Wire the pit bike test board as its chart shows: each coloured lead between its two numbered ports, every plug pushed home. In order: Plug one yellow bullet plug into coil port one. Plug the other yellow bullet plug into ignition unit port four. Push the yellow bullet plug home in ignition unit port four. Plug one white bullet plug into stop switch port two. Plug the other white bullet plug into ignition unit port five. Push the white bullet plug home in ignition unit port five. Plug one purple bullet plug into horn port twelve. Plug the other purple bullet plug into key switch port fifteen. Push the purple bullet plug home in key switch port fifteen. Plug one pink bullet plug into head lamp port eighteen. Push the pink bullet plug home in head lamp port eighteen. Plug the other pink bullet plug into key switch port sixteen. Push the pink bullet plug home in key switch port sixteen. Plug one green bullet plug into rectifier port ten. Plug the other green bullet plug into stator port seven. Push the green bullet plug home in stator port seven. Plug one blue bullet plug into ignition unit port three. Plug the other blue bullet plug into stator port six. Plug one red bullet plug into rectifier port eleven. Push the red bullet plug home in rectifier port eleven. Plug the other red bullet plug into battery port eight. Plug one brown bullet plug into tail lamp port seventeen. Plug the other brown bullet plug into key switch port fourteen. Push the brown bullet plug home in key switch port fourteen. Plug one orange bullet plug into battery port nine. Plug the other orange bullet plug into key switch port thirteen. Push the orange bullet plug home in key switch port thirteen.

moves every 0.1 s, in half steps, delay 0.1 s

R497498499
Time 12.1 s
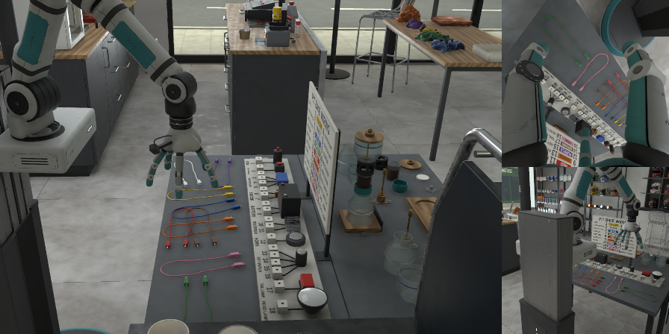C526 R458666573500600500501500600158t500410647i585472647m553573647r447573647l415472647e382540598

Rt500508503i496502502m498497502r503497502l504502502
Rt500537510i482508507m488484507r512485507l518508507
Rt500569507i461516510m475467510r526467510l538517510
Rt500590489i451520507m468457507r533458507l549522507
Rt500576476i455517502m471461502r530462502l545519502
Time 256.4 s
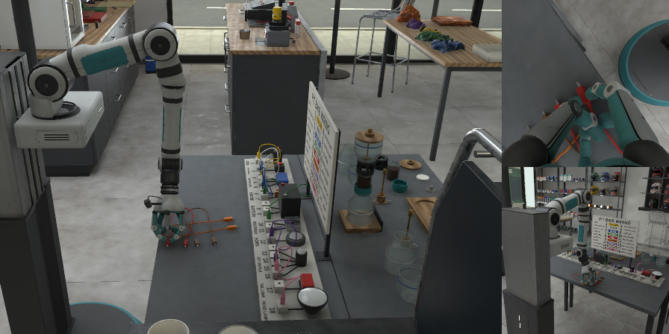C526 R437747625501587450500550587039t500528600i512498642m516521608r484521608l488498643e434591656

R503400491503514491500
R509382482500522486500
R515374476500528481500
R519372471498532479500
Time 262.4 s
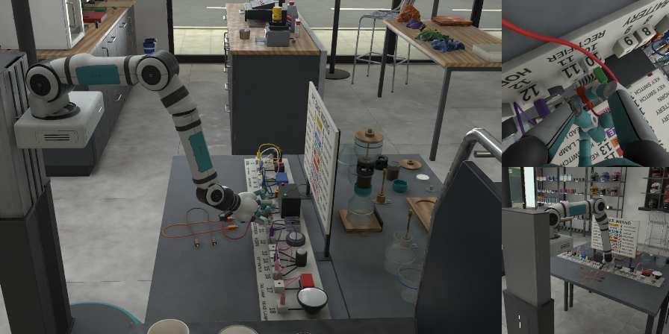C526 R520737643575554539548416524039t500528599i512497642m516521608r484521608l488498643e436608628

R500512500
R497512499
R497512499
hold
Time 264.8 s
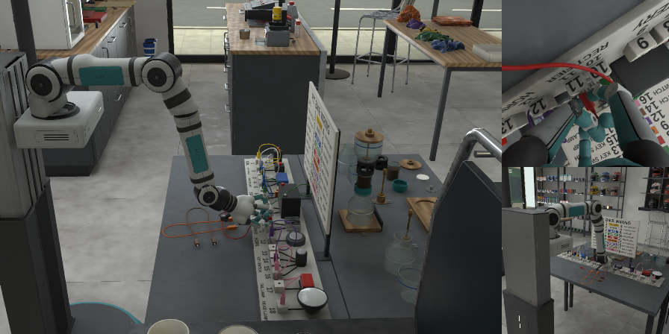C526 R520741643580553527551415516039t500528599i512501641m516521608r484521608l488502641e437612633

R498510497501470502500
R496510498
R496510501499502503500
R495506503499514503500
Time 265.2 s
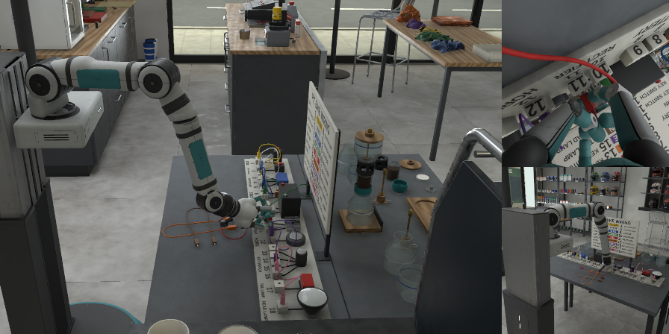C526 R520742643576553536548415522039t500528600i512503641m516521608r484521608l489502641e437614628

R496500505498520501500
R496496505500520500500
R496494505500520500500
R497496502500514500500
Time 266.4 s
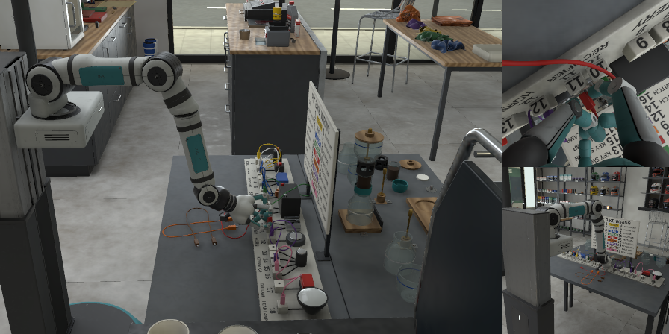C526 R520741643581554522552416513039t500528599i518496641m516521608r484521608l481497642e438611635

Ri496500501l505499501
Ri497500501l504500501
Ri499500502
Ri500499502l499500502
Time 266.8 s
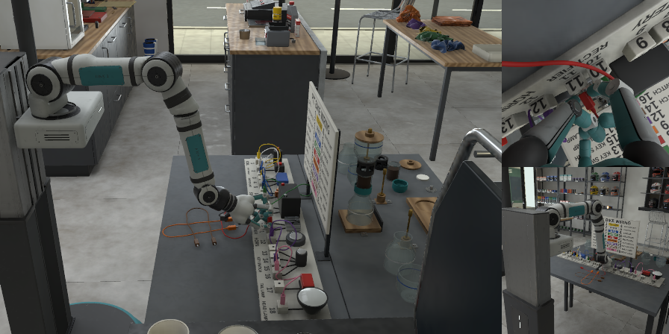C526 R520741643581554522552416513039t500528599i517495645m516521608r484521608l484495645e438611635

Ri501499502l499499502
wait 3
R498498501
hold
hold
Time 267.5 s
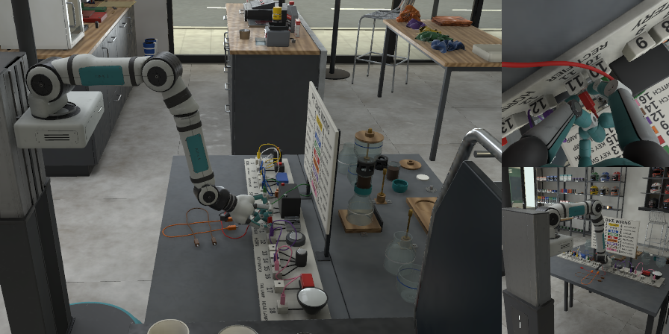C526 R520741644581554522552416513039t500528599i518494646m516521608r484521608l483494647e438611635

hold
R503474498501500502500
R505452497499498503500
R503462498
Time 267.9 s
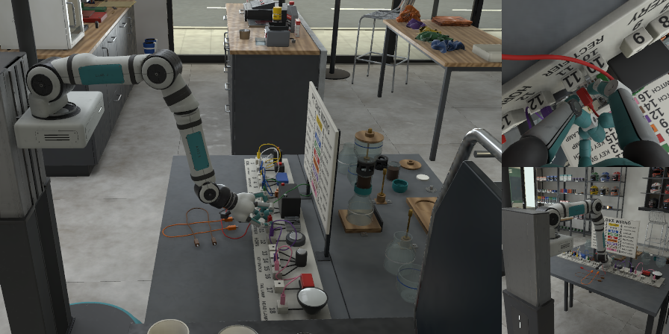C526 R521738643581554522553416513039t500528600i518494646m516521608r484521608l483494647e437609635

hold
hold
hold
Ri494502500l506502500
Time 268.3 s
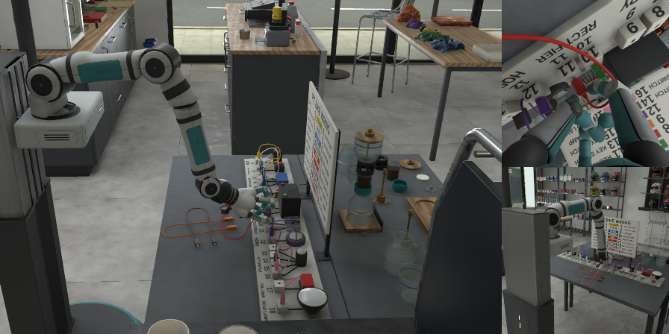C526 R521735643580555523553416514039t500528599i518494646m516521608r484521608l483494647e437604635

Ri488504493l512504493
Ri488504493l512504493
Ri488504493l512504493
Ri488502492l512502492
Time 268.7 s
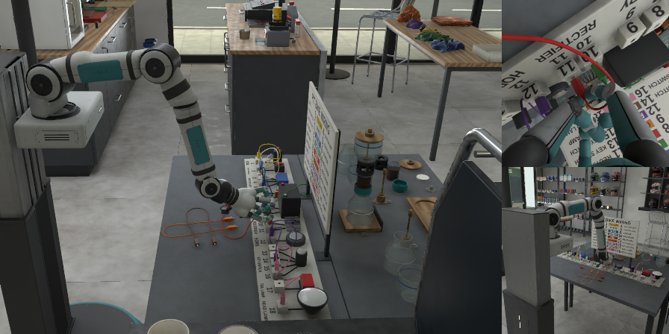C526 R521735643580555523553416514039t500528599i511498643m516521608r484521608l490498643e437604635

Ri488501492
Rl512501492
hold
hold
R497504499
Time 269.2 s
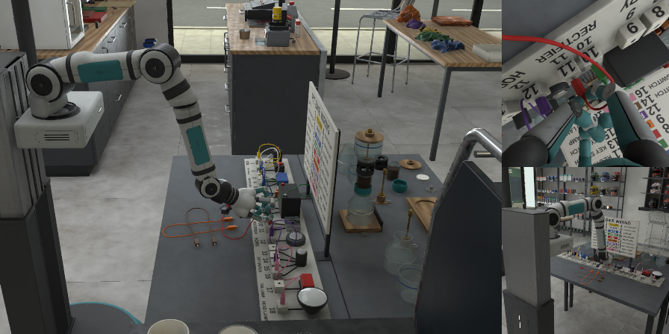C526 R521735643580555523553416514039t500528599i511498643m516521608r484521608l490499643e437604635

R496510498500502500500
R494516499500514500500
R494518502500522500500
R492520503501520502500
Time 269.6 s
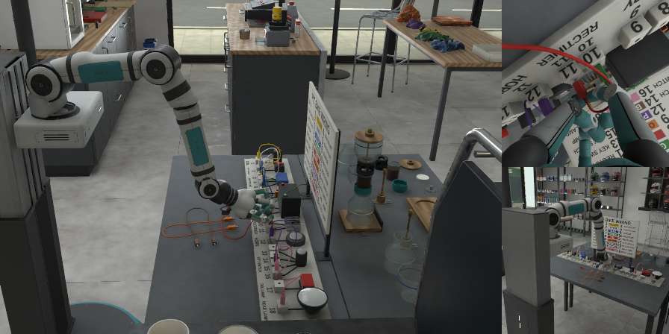C526 R521736643582554517553416510039t500528599i511503642m516521608r484521608l490503642e437606636

R491520501
R493518497499484503500
R497518495499462503500i488493495l512493495
R497514492499462503500
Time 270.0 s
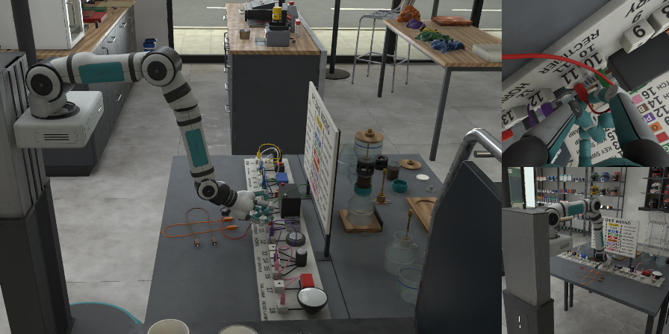C526 R521738643582554520553416512039t500528600i511505641m516521608r484521608l490506641e438607637

R494514494499474503500
R494514499501500502500l510493496
R495514503501522502500
R495514503499520503500
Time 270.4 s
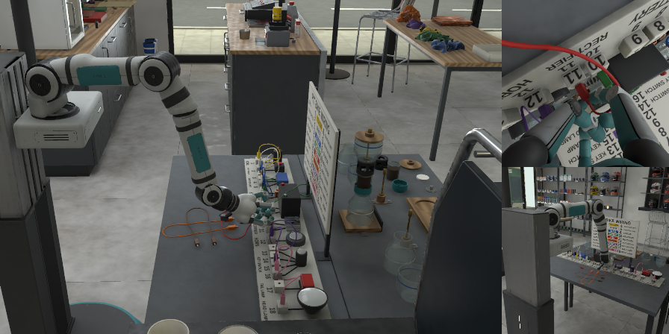C526 R521739643580554528551416516039t500528599i512506641m516521608r484521608l491506641e437609631

hold
hold
Ri504498500l494498500
Ri506498500
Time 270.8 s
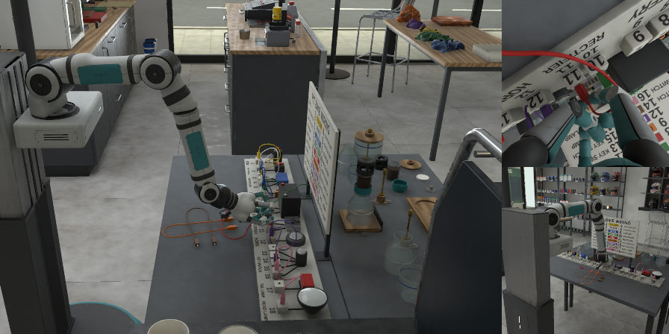C526 R520739643581554523552416514039t500528600i511507640m516521608r484521608l490507640e437609634

hold
Ri505494500l495496500
Ri506494501l494495502
Ri505492504l495493504
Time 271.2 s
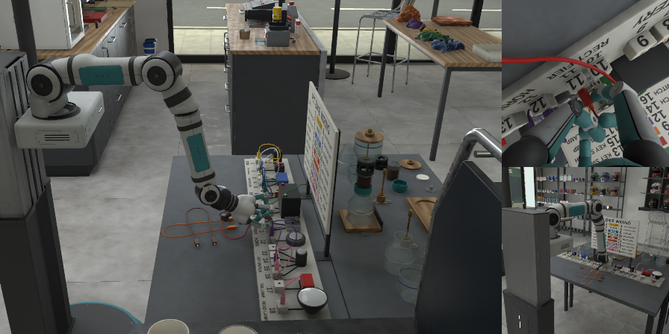C526 R520741643580555523553416513039t500528599i517503640m516521608r484521608l483503640e437610634

Ri500494503l499493503
Ri497496502l501495502
Ri498497502l501497502
hold
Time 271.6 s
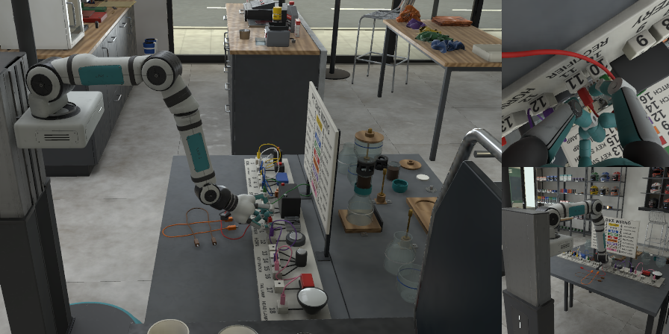C526 R520741643580555523553416513038t500528600i519496644m516521608r484521608l481496644e437610634

Ri501498502l500499502
Ri501499502l500499501
R496496501
R486488497501502502500
R472476494501504504500
R455462497503512515500
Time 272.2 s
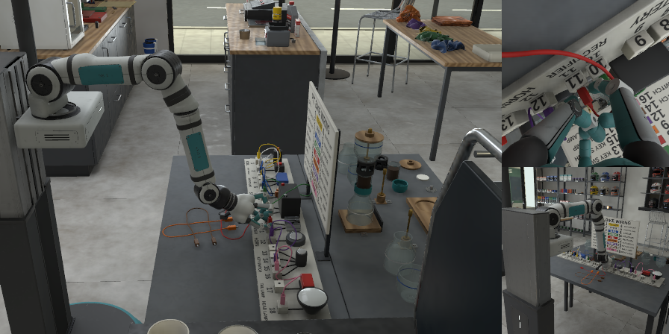C526 R519740643580555522554417513039t500528599i520494647m516521608r484521608l481494646e437608634

R442452507506524527500
R444458528510536534500
R452472546514544539500
R462484554517548539500
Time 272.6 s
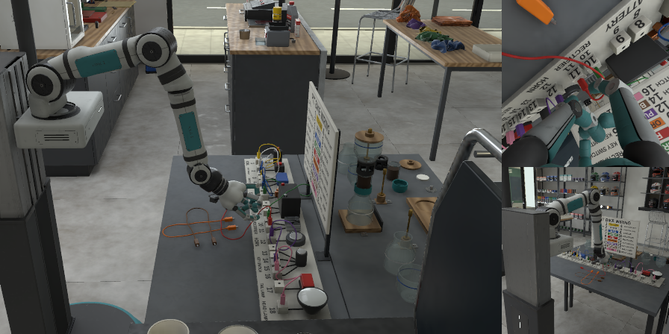C526 R508732644572568512568427499038t500528600i520494647m516521608r484521608l481494646e434591640

R468490553520550537500
R470494549523552535500
R473494542527550533500
R475496535526544528500
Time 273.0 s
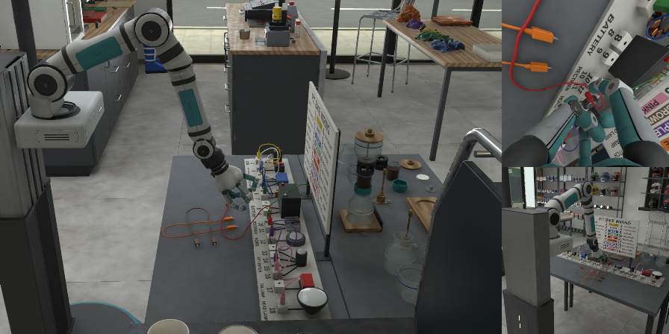C526 R500730655553585500578451462039t500528599i520494647m516521608r484521608l481494646e430582653

R480496528524540522500
R480498525524538522500
R479500526529542526500
R477500527534546526500
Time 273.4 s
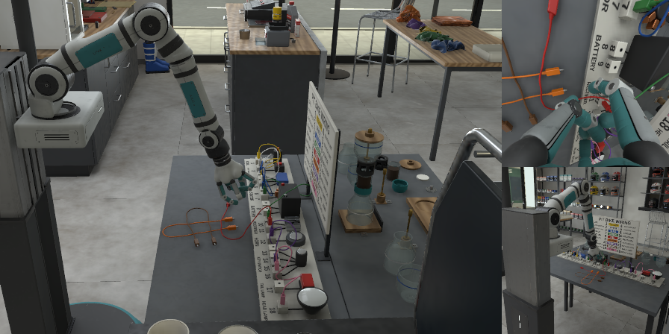C526 R495730662536593503568476431038t500528600i520494647m516521608r484521608l481494646e428579656

R475502528537546526500
R475504528538546528500
R477510527538544528500
R478514524537544526500
